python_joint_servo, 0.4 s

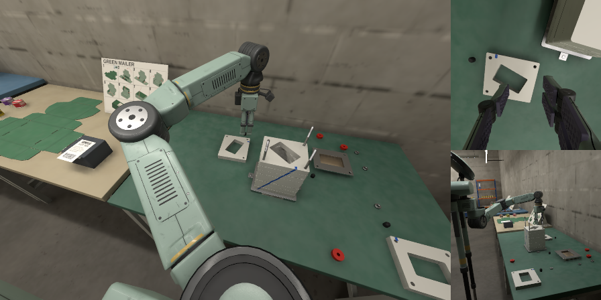R joints -57 104 79 90 76 100 40, 753 92 180, 0 0 -100, -97 -25 0, 49. Torso joints 599. Base. Camera 234 23 571, 67 20 -71, 28 -96 0
arm.servo_j([-0.987, 1.818, 1.385, 1.565, 1.321, 1.751, 0.690])
arm.gripper.move(0.049)
torso.move(0.599)
base.move(0.000, 0.000, 0.000)

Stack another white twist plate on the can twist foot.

arm.servo_j([-1.019, 1.740, 1.419, 1.545, 1.407, 1.718, 1.411])
